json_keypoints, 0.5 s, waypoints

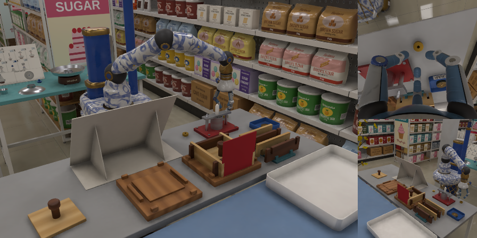R 391 459 73, 2 5 -100, 66 75 5, 41, tips 0 -29 146, 25 14 146, -25 14 146. Base. Camera 1561 -616 700, -76 51 -41, 56 83 -1
{"arm": {"points": [388.2, 453.2, 193.2, 370.3, 436.1, 71.8, 410.9, 482.0, 74.8], "thumb": [0.0, -28.9, 146.4], "index": [24.5, 14.1, 146.3], "middle": [-24.9, 14.4, 146.3]}, "base": [0.0, 0.0, 0.000]}

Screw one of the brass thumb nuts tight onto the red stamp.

{"arm": {"points": [384.7, 465.6, 156.2, 367.5, 440.1, 36.1, 398.9, 493.5, 36.3], "thumb": [0.0, -29.4, 146.6], "index": [24.9, 14.3, 146.4], "middle": [-25.2, 14.6, 146.4]}}
